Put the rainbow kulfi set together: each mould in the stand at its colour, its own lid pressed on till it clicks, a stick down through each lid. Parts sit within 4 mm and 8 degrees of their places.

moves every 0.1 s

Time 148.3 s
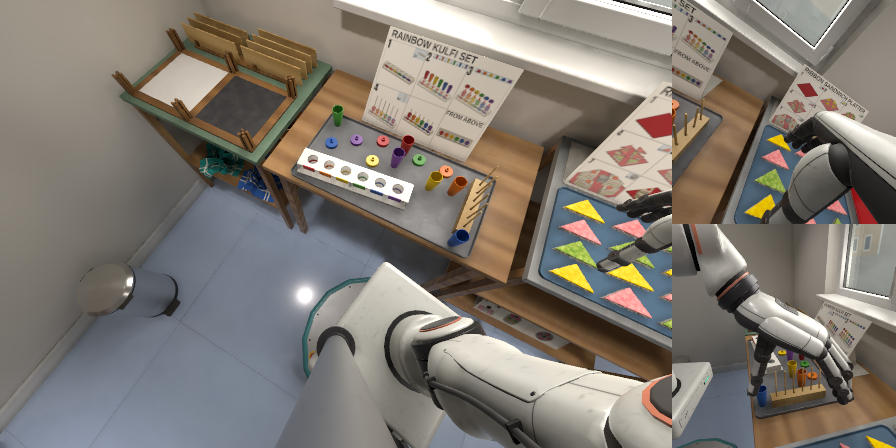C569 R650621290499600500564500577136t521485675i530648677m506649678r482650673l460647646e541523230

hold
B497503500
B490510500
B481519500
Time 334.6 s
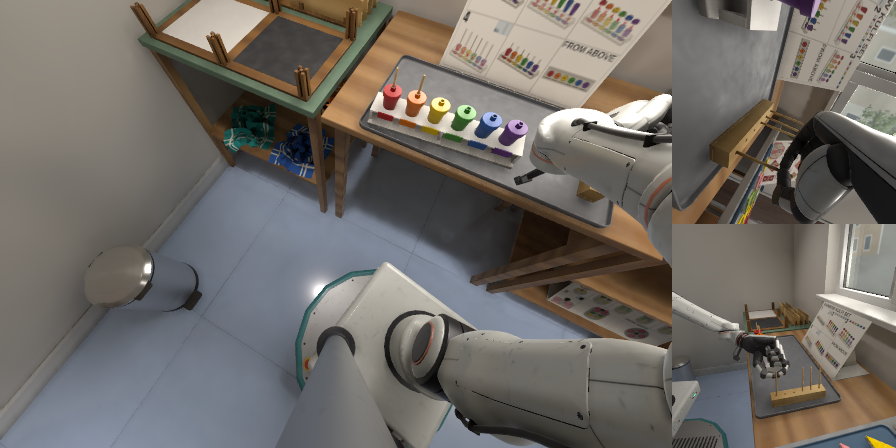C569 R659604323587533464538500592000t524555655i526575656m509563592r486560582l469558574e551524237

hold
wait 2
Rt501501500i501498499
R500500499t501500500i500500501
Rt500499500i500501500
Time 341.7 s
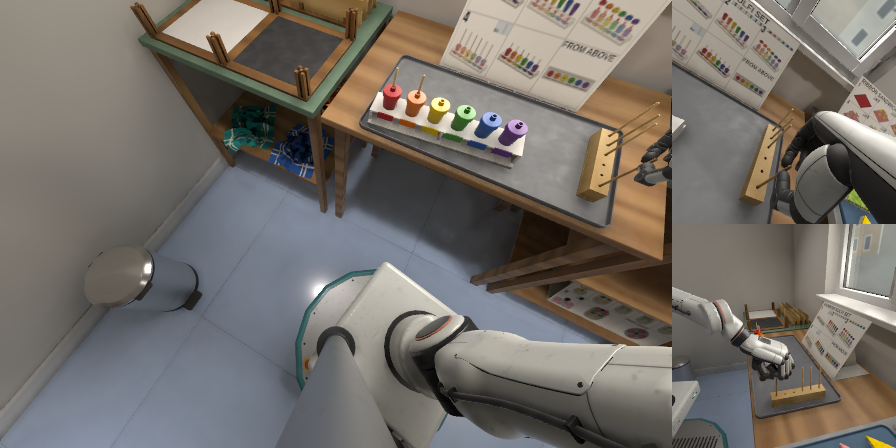C569 R658607323506600508561490579000t525551653i526581655m509561603r486558592l470556583e553524235

hold
hold
R501500500t499506500i500495500
R502500500
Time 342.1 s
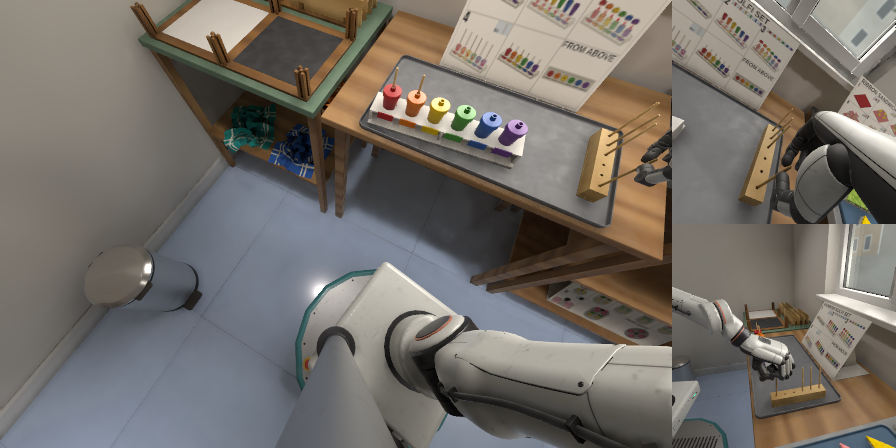C569 R658607323506600508561490579001t524550655i526584657m509561605r486557594l470556584e553524235

Rt500505500i501494500
R500499500t501503500i501494500
Rt500503500i500494500
Rt500500498i500499498m500501499r500500499
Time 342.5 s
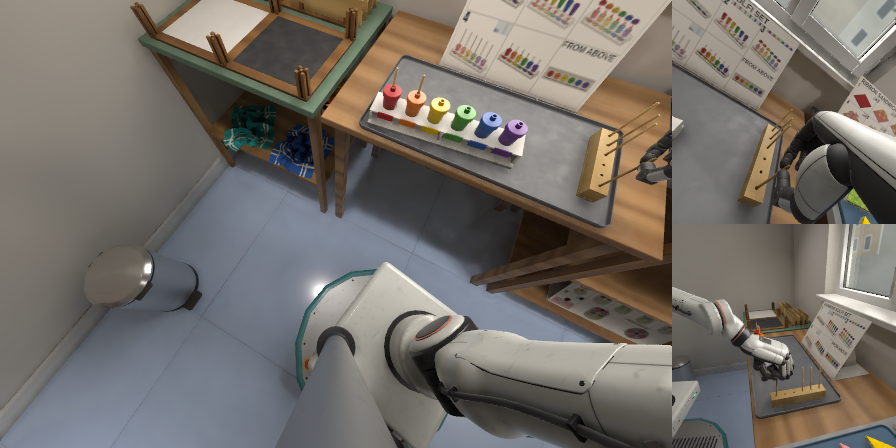C569 R659607323506600508561490579000t524555655i526578658m509561605r486557594l470556584e553524236

Rt500501498i500499498m500500496r500501496l500501497
Rt501504498i501497498m500499495r500500496l501500496
Rm500500495r500500496l501501496
Rm500500496r500501496l500501497
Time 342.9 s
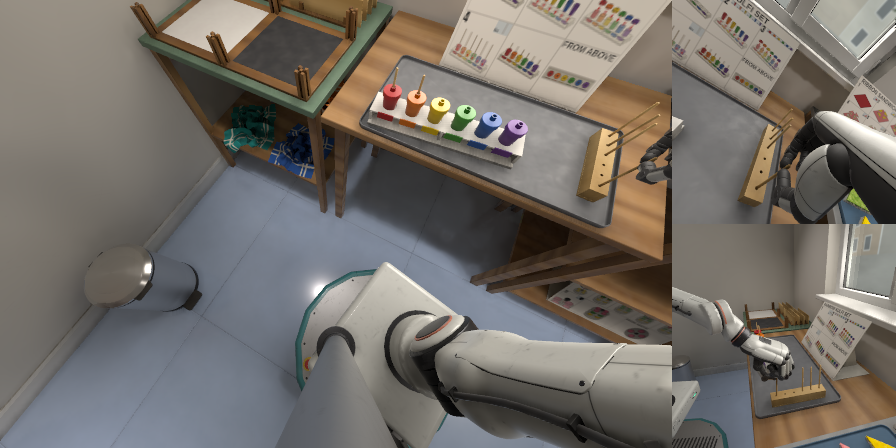C569 R659607323506600508561490579000t524555654i526578657m509561600r486557589l470556580e553524236

Rt500503499m500501496l500501497
Rr500501497
hold
hold
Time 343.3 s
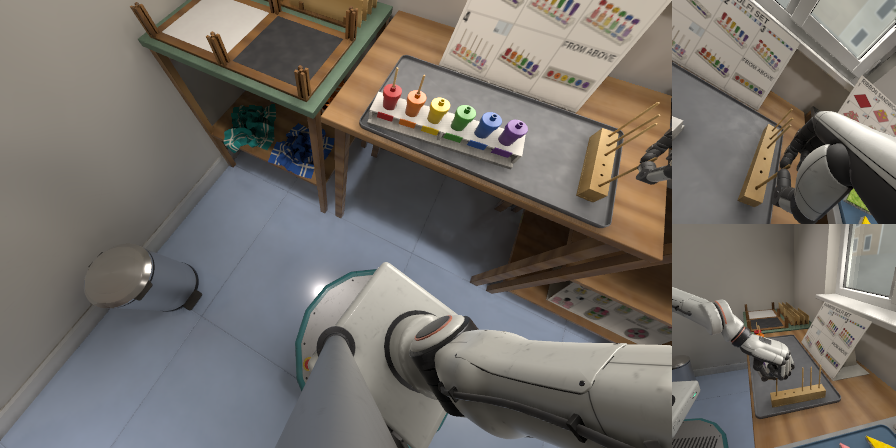C569 R659607323506600508561490579000t524555654i526578657m509562596r486558585l470557577e553524236

R500486499
R499472500
R497461501
R493458503
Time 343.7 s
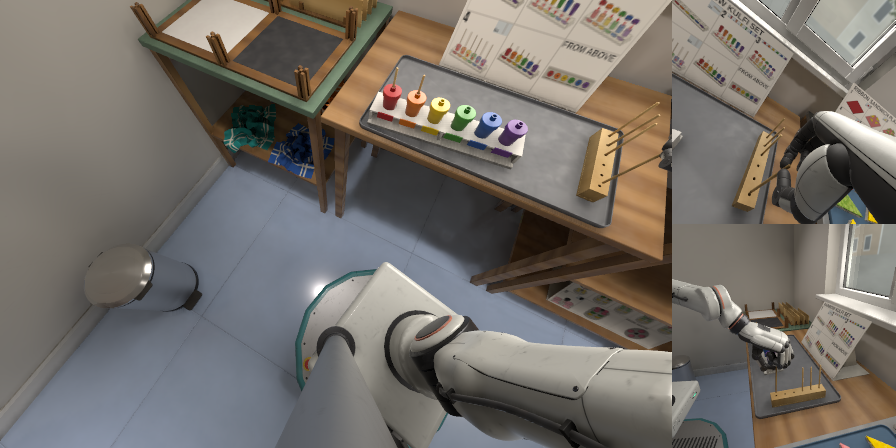C569 R658597323506599508561490579000t524555654i526578657m509562596r486558585l470557577e551524234

R485459508
R476464513
R467471517
R461477520
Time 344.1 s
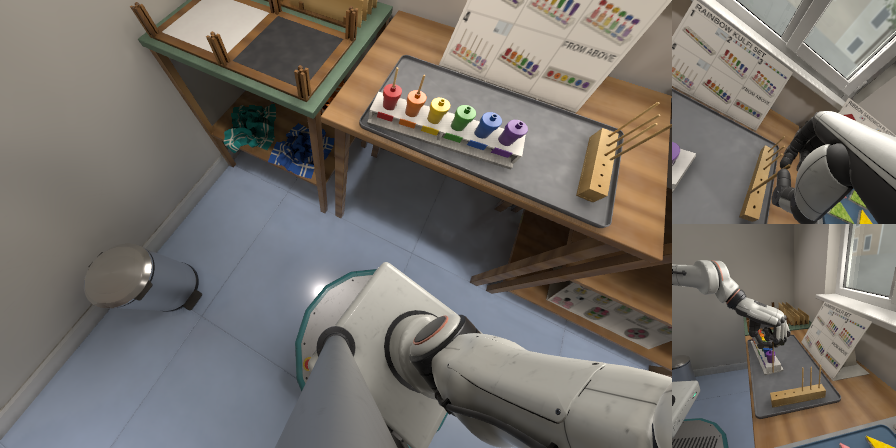C569 R646581329507599508561490578000t524555654i526578657m509562596r486558585l470557577e546524231

R456483523
R454489525
R452494526500499501500
R453497525
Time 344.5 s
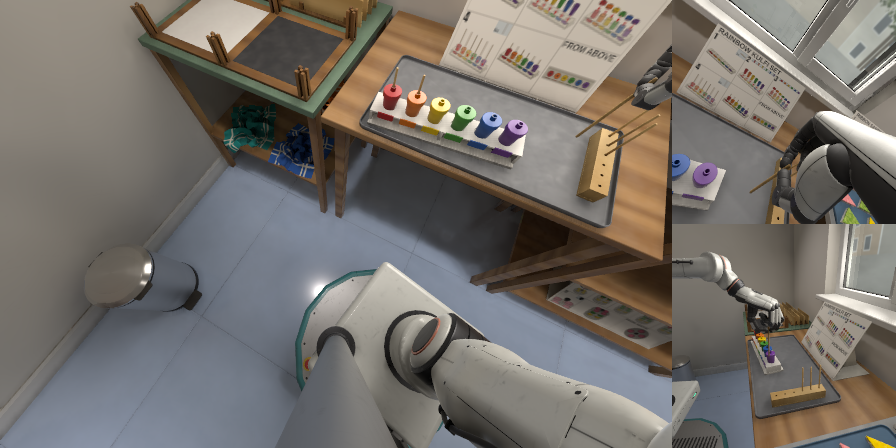C569 R627577340507600507561490579000t524555654i526578657m509562596r486558585l470557577e543524226

R452499525
R452499525
R451499525501499501500
R453500525
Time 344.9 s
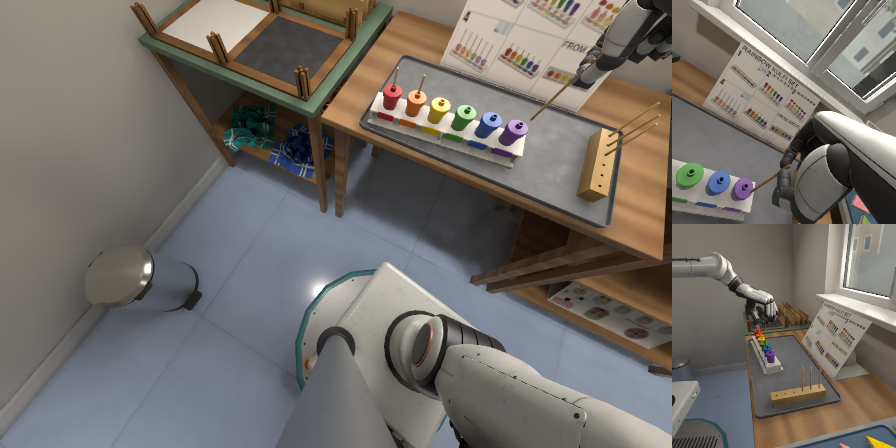C569 R606576351507599508561490579000t524555654i526578657m509562596r486558585l470557577e544524223

R453500525
R452500525
R451500525
R454501524
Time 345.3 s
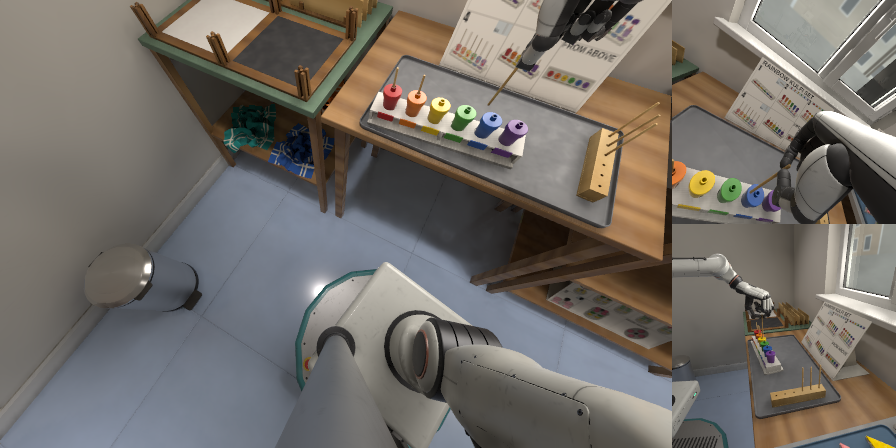C569 R585576362507599508561490578000t524555654i526578657m509562596r486558585l470557577e547524226

R453503525
R456504523
R464507519
R474510513
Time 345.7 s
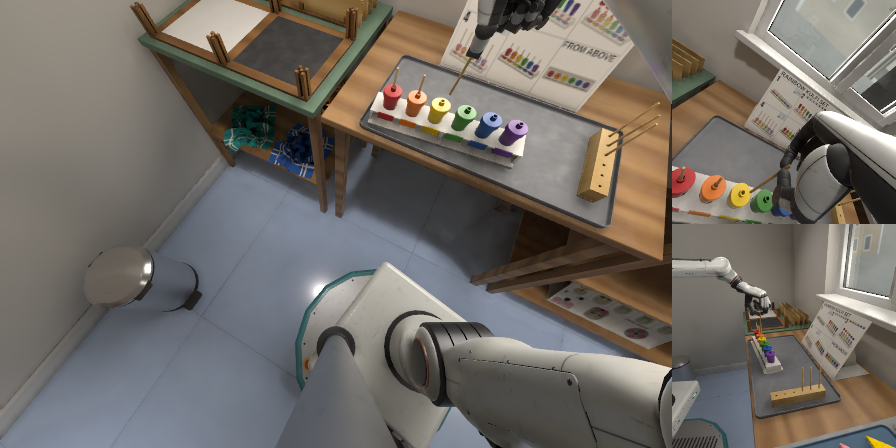C569 R568579372507599507561490578000t524555654i526578657m509562596r486558585l470557577e549524234

R487507506
hold
R501499499
hold
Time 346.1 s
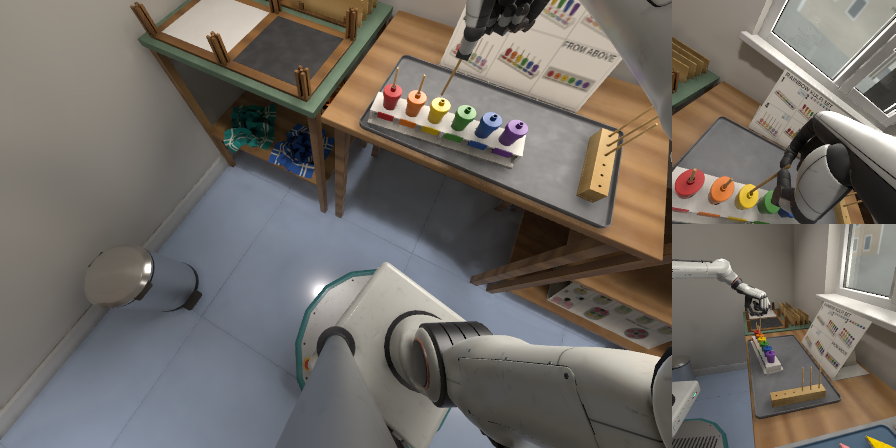C569 R565580373506599508561490579000t524555654i526578657m509562596r486558585l470557577e549524235

hold
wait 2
R502499498
hold
hold
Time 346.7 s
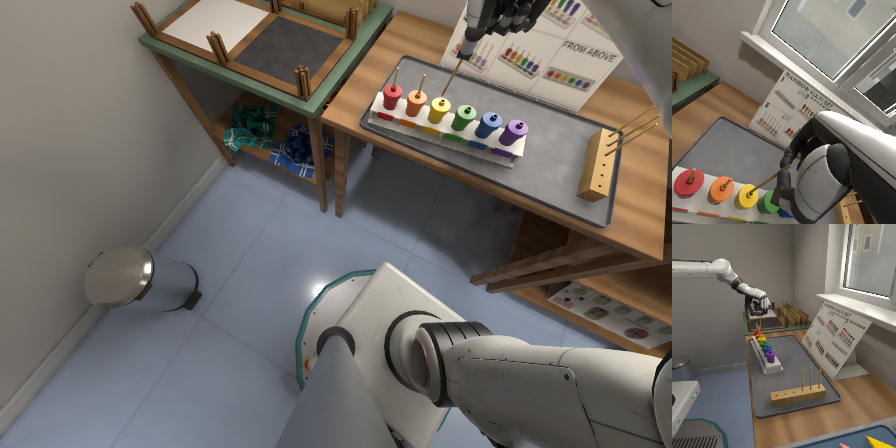C569 R566580373506600508561490579000t524555654i526578657m509562596r486558585l470557577e549524235

Rt501502499m500500499r499501499
hold
R502500499
R504502499
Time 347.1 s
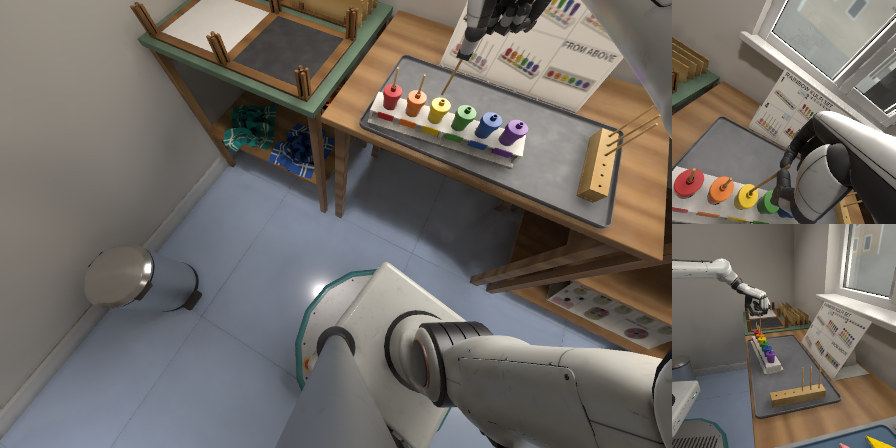C569 R566580373506599508561490579000t524555654i526578657m509562595r486559585l470557577e549524235

R505504499
R506504498
R505504498
R503504499
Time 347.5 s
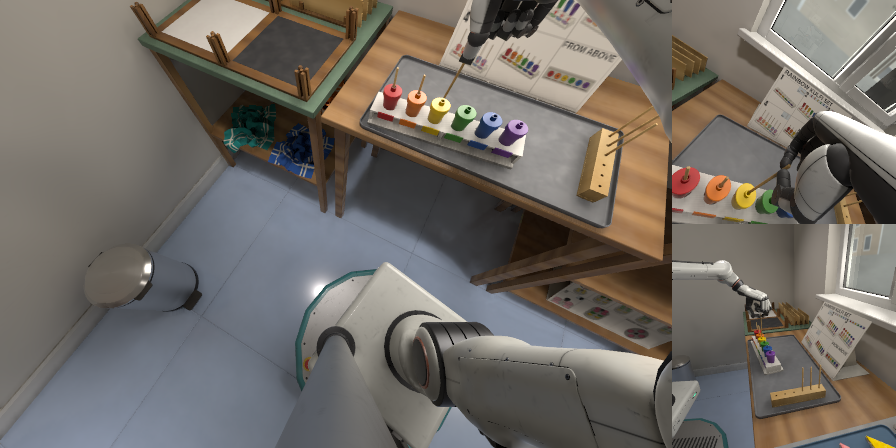C569 R568582372506600508561490579000t524555654i526578657m509562595r486559585l470557577e549524235

R501505499
R500505499
R500504499
hold
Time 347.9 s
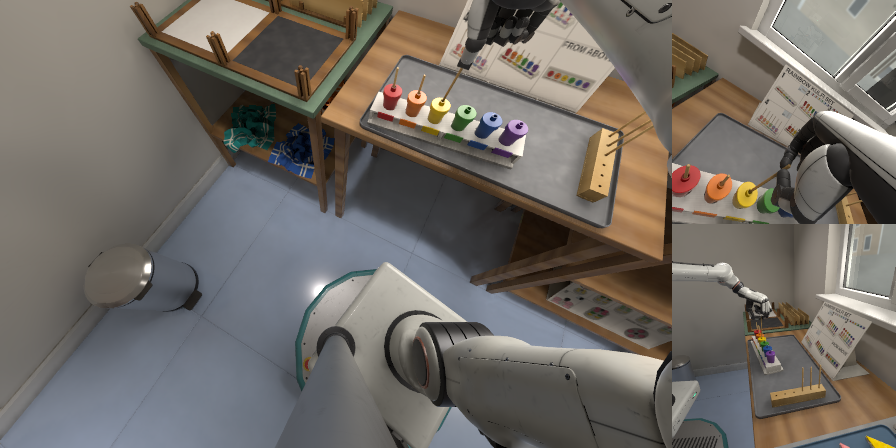C569 R568585372506600508561490579000t524555654i526578657m509562595r486559585l470557577e549524235

hold
hold
R499504498
R498511498500500499500
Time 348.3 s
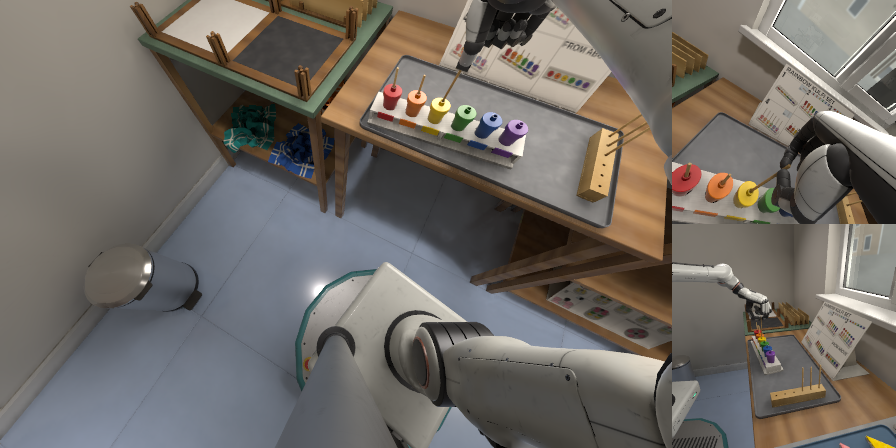C569 R568586372506600508561490579000t524555654i526578657m509562595r486559585l470557577e549524235

R496518498501500497500
R495522498501500496500
R496524498501500496500
R496526498501499496500
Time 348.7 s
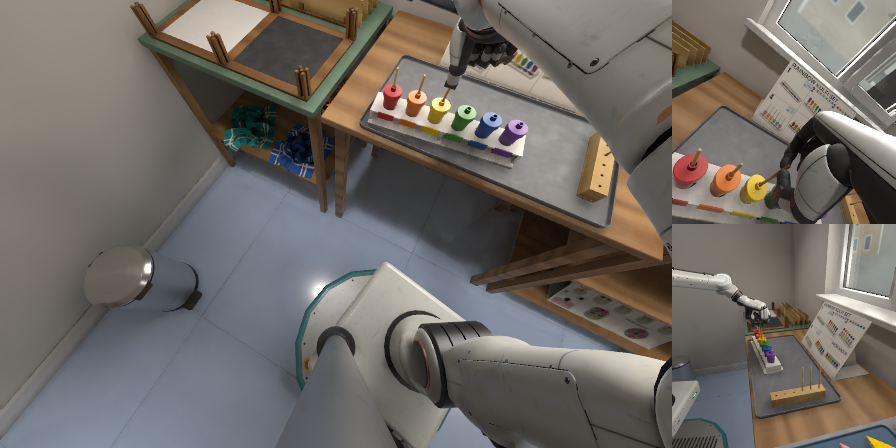C569 R566595372511599509560486579000t524555654i526578657m509562595r486559585l470557577e549524235

R498524498
R499519498501500499500
R500513499
R500508499
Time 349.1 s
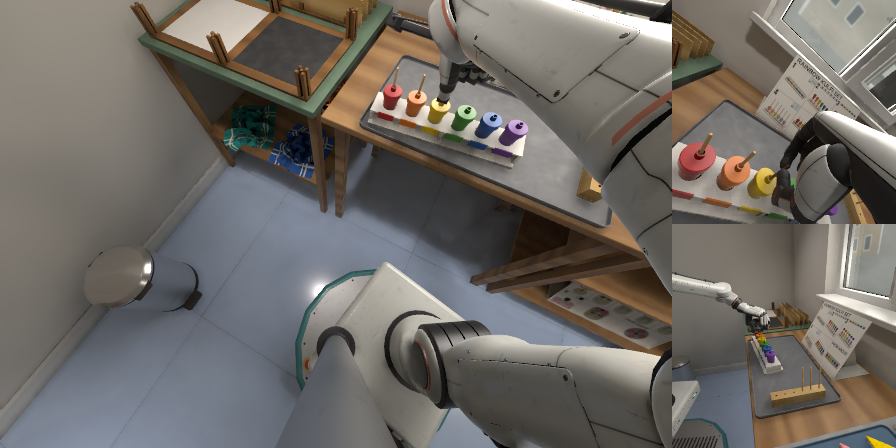C569 R566604372514598510559484579000t524555654i526578657m509562595r486559585l470557577e548524235

hold
hold
R501499499
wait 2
Rt500501500i500499500
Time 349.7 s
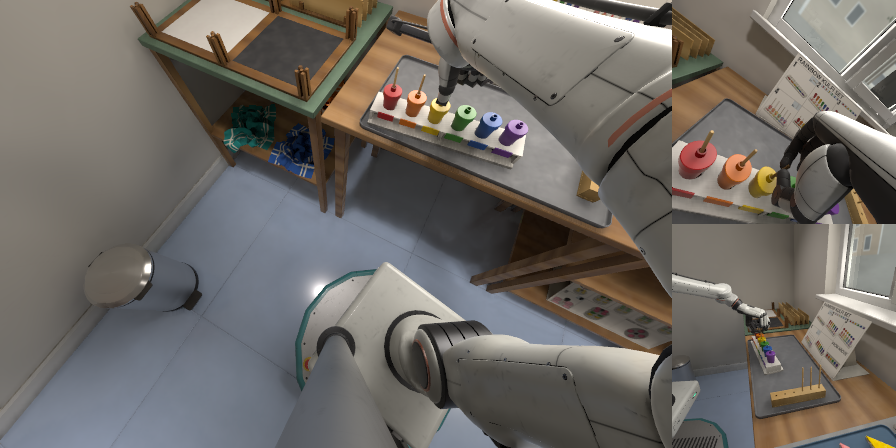C569 R566605372514599510559484579000t524555654i526578657m509562595r486559585l470557577e548524235

R500500499t500499500i500501500
Rt500498500i500501500
R501498499t500498500i500502500
R501487499t500497500i500503500
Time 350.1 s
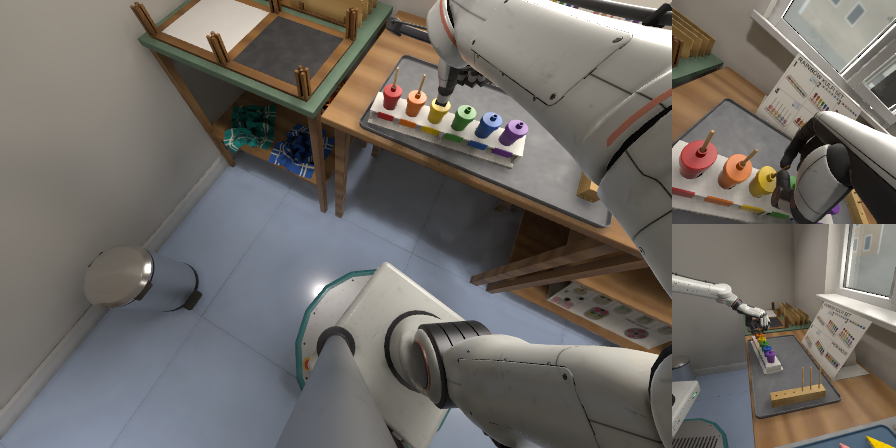C569 R566605372514599510559484579000t524553655i526579657m509562595r486559585l470557577e548524235

R502476499t500495500i499507500m500500502r500500501l500500501
R510473497500501500500t500493500i499509499m500500505r500500503l500498503
R521477493500503500500i499506499m499500507r500501505l501498505
R535483489500505501500m499500506r500501504
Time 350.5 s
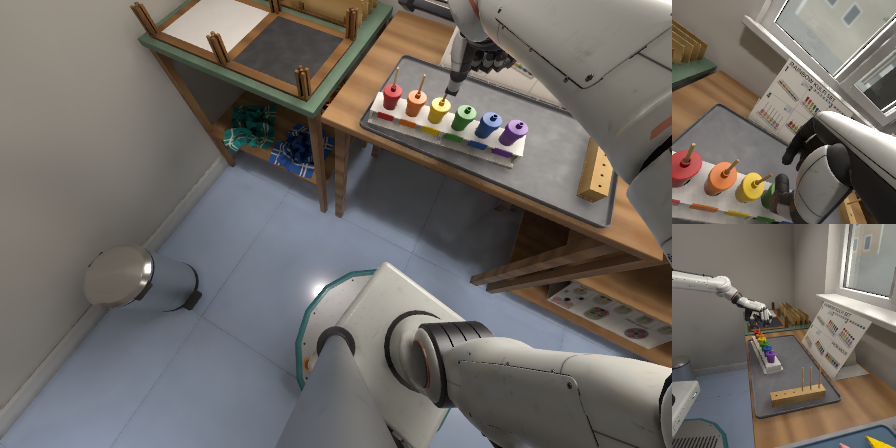C569 R569596371514599510560484578007t524547655i526587657m509562599r486558587l469556580e549524233

R547488486500506501500m500500504r500500503
R553493484500507501500m500500503r500499502l500500502
R554496484500509500500r500499502l500500502
R554498484500510500500r500499502
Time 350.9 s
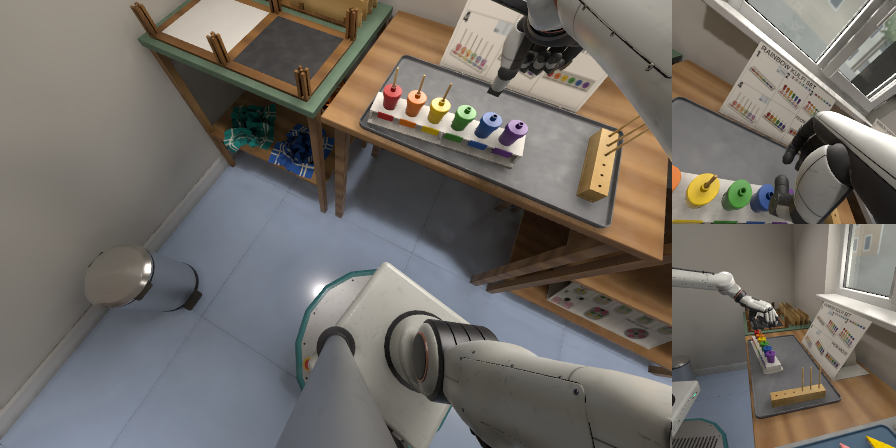C569 R588592365513599509568485572009t524545655i525589656m509562605r486558591l469555583e548524230

R554499484500510500500r500499502
R553499484500510500500
R554499484500511500500
R554499484500512500500
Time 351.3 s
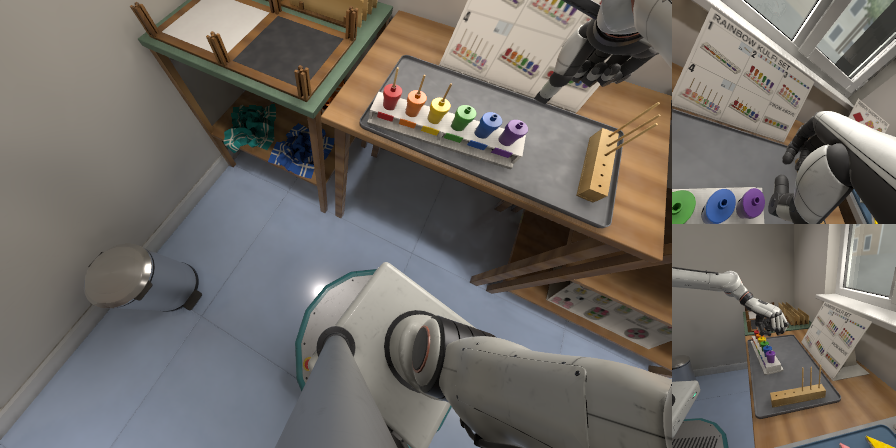C569 R614591358512599507579487560009t524545655i525589656m509562605r486557593l469555584e549524233

R554500484500511500500
R553500484500511500500
R553500484500511500500
R554500484500510500500
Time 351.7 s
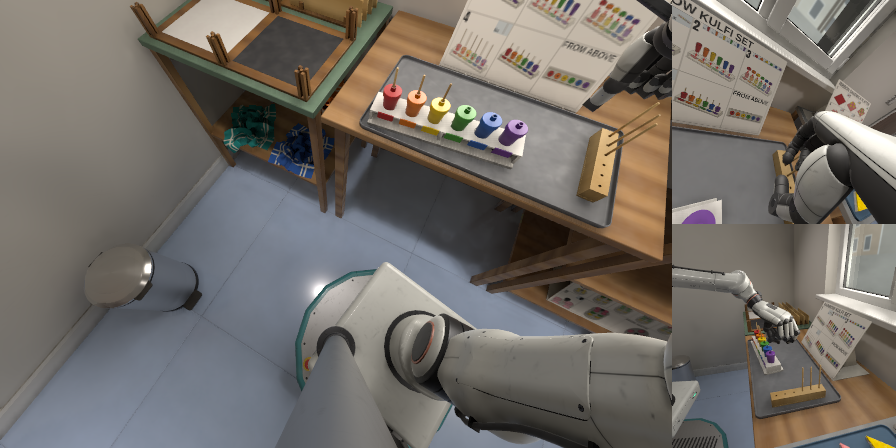C569 R637591351510599505588489546009t524545655i525589656m509562605r486557593l469555584e552524239

R553500484500509500500
R554502484500509500500
R551504485500508499500
R542507487500507499500
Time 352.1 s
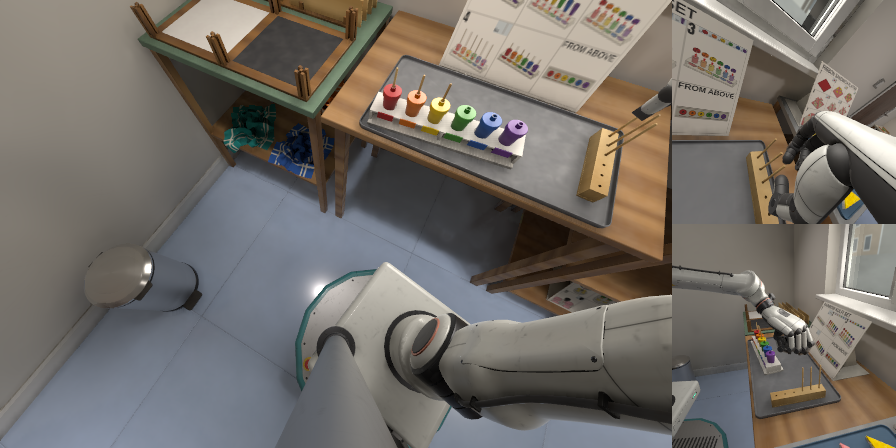C569 R660592344509600503593491535009t524545655i525589656m509562605r486557593l469555584e560526246

R530509491500505499500
R516507495500503499500
hold
hold
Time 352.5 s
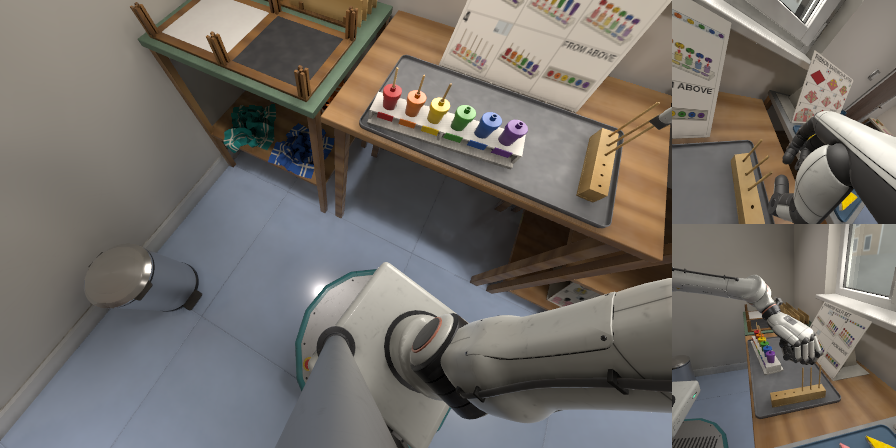C569 R667597341508600503595491530009t524545655i525589656m509562605r486557593l469555584e563528248

hold
hold
hold
hold
R499499500
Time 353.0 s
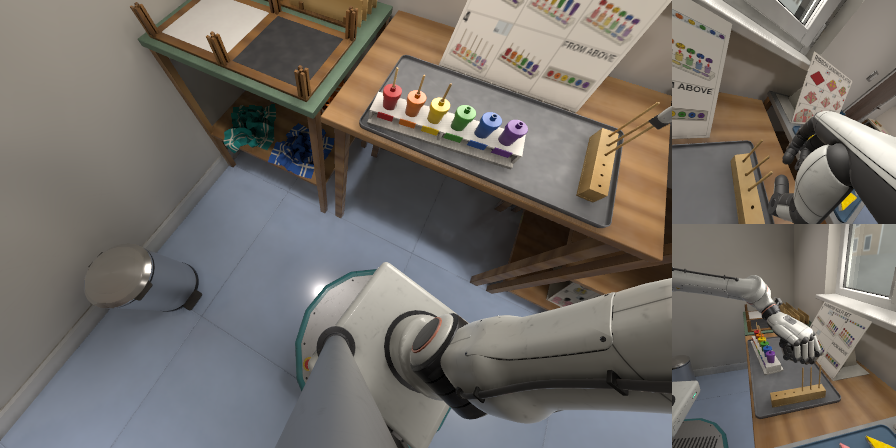C569 R668595342509600503595490530009t524545655i525589656m509562605r486557593l469555584e563527249

hold
R499499499
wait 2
R501506503i500499500
R503514507t500504498i500496498m500500499r500500499l501500499
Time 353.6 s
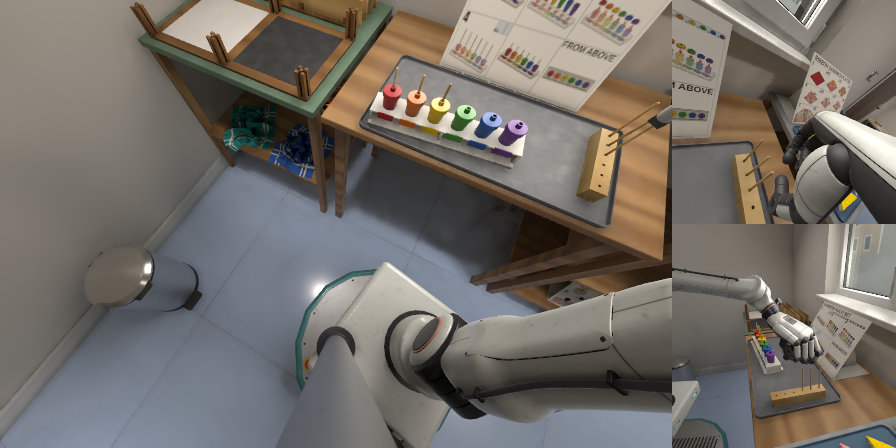C569 R668596343509600503595490530009t524545655i525589656m509562605r486557593l469555584e564527249

R502519506t500502500i500498500m500500501r500500501l501500500
R500518501t500502499i500498499m500500501r500500501
R499515499t501506498i501494498m500500497r500500497l500501498
R500512499t500499500i500500501m500501500r500499500l500500501
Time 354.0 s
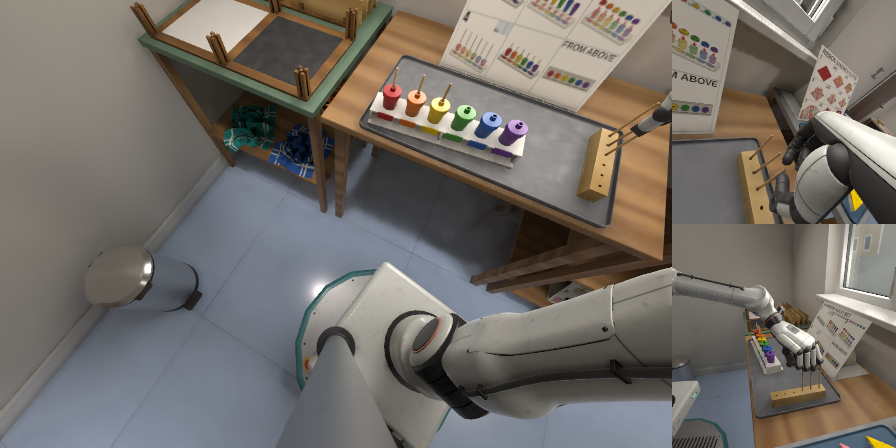C569 R668606347509600503595490530003t525549653i526585655m509561604r486557593l470556584e564530254

R500509499t500503499i500497499m500500499r500500499l500500499
R500506499t499499502i499501502m500500502r500500502l500500501
Rt500501500i500497499m500500501r500501500
Rt500498501i500501501r500500501
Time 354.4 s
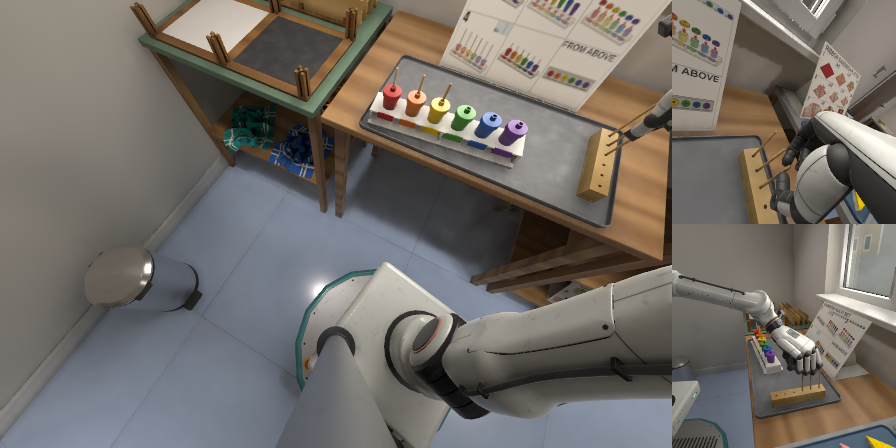C569 R668610347509600503595490530002t524550654i525584656m509561604r486557593l469556584e565530254

hold
R499499499t500499501i500501501
Rt500503500i500497500m500500501
Rt500505500i500495500
Rt500505500i500495500
Ri501495500
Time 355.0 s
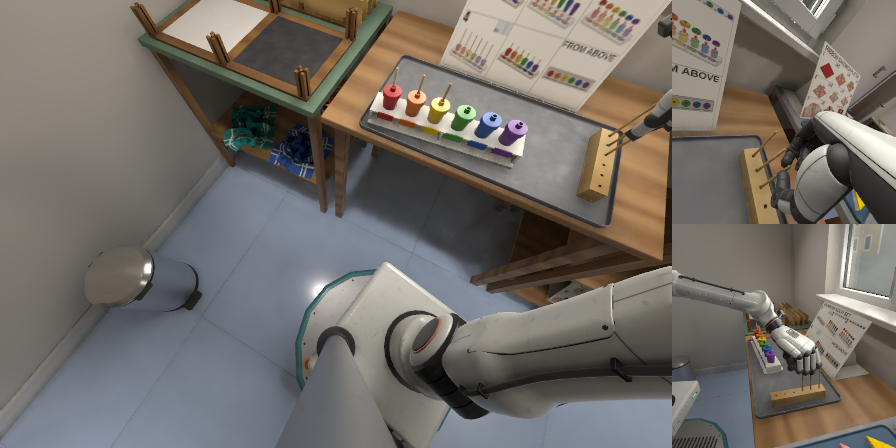C569 R668610347509600503595490530000t524552654i526581657m509561605r486557593l469556584e564530254

Rt500503501i501495500
Rt500503500i501495500
Rt500500499i500499499
Rt500501498i500498498m500500496r500501497l501500497
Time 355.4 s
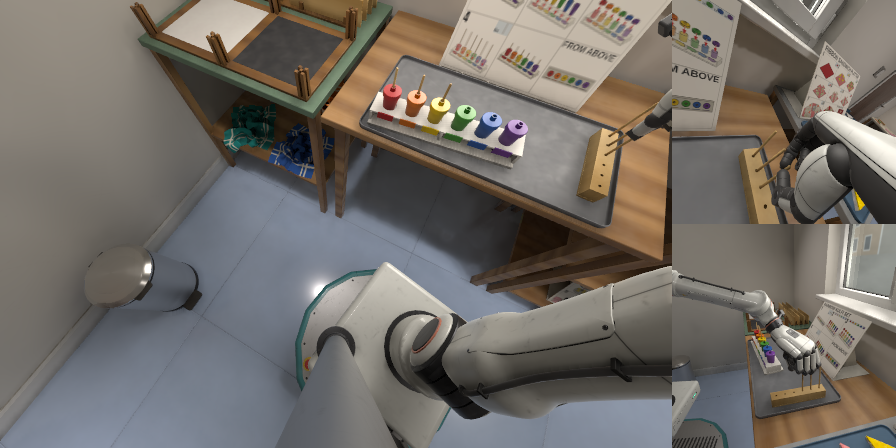C569 R669607344509600503595490530000t524554655i526578658m509562606r486557593l469556584e565528252

Rm500499495r500500496
Rt500503499i500497499r500500496l501501496
Rm500500496r500500496l500501496
Rt501503499m500500496r500501496
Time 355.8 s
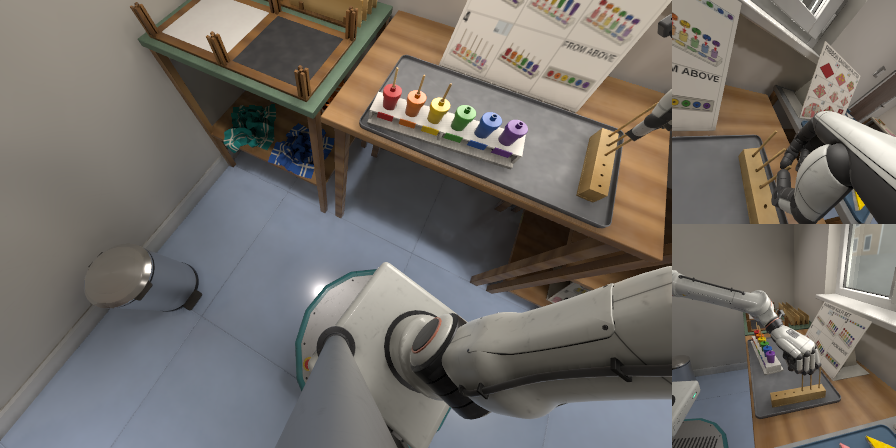C569 R668610347509600503595490530000t524554654i526577657m509561601r486557589l470556580e565530254

Rm500501497l500501498
R500497499m500501497r499502498
R500486499
R499474499
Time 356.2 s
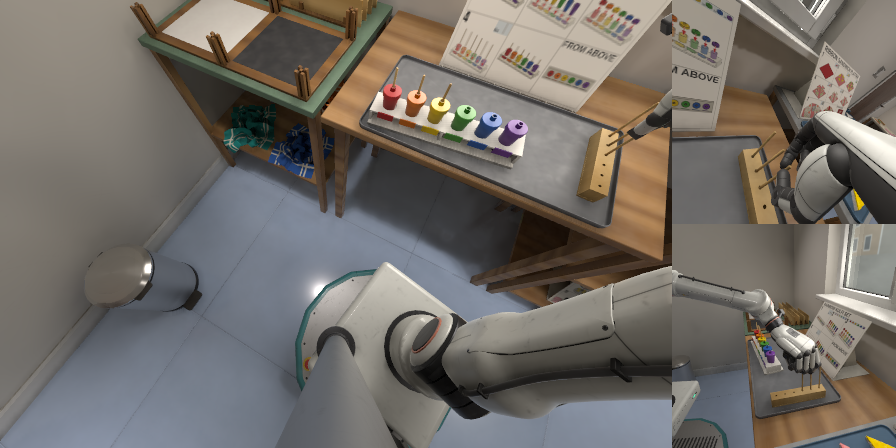C569 R668608347509600503595490530000t525554654i526577657m509562596r486559585l469558578e564530254

R497463500
R493458501
R484459503500499500500
R475463505
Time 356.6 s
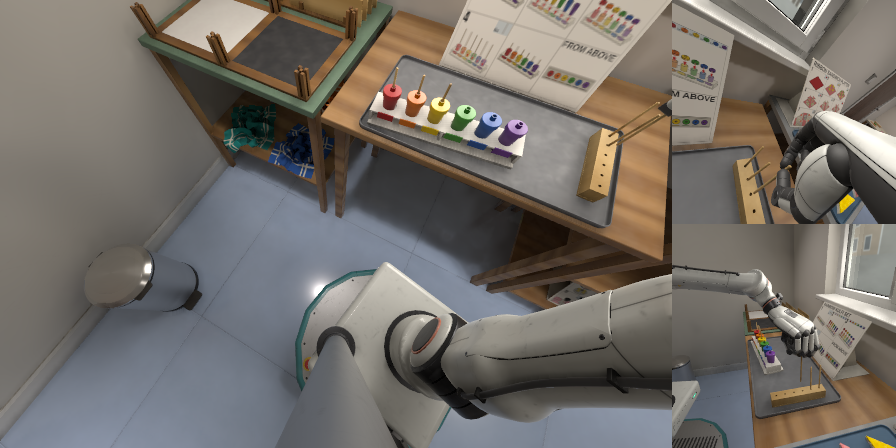C569 R665591347509599503595490530000t525554654i526577657m509562595r486559585l469558578e562529252

R466471507500499500500
R459477509
R454484511499498500500
R450489512
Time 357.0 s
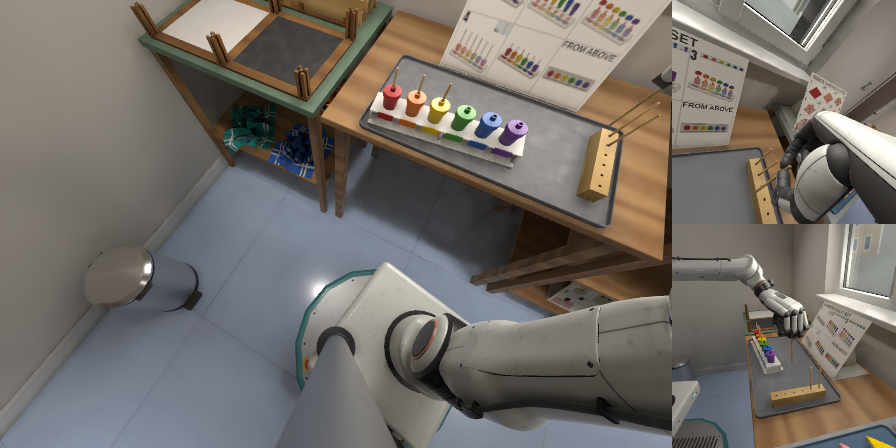C569 R649578349510599504594489532000t525554654i526577657m509562595r486559585l469558578e556525245

R448494512500498501500
R448497512
R448498512499498502500
R448500512
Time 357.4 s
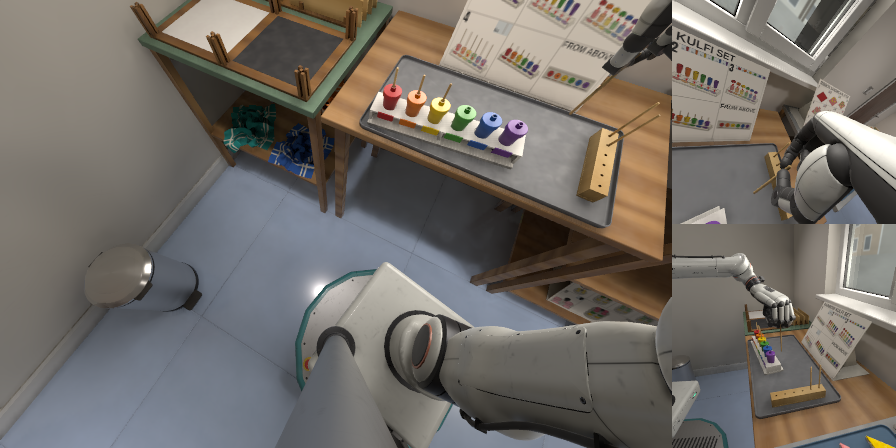C569 R627576355510599504593489534000t525554654i526577657m509562595r486559585l469558578e552524241

R448501512500498501500
R448501512500498501500
R448501512
R447501512499498501500
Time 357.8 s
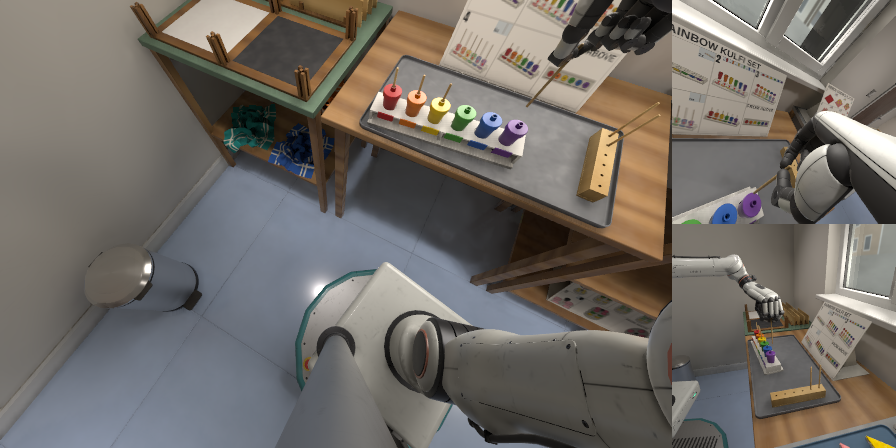C569 R604576360511599504593489535000t525554654i526577657m509562595r486559585l469558578e550524239

R449503512
R451505511
R460509509500499502500
R471511507
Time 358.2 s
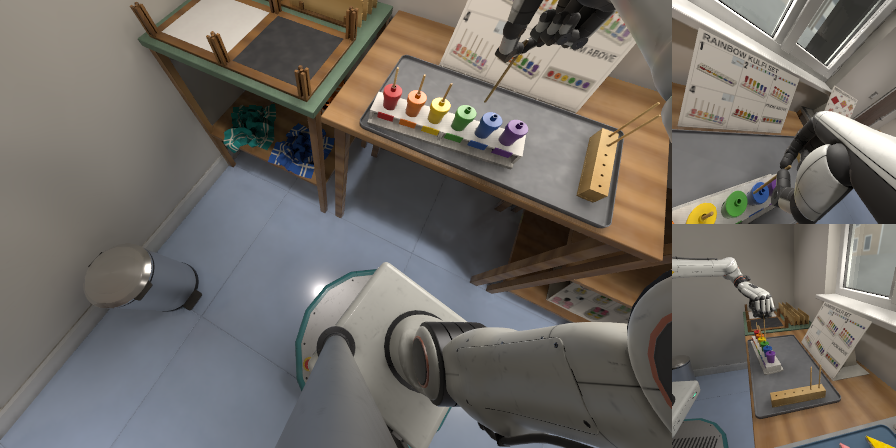C569 R584578365511599504592489537000t525554654i526577657m509562595r486559585l469558578e549524242

R485507503
R495502500500499501500
R500500499
hold
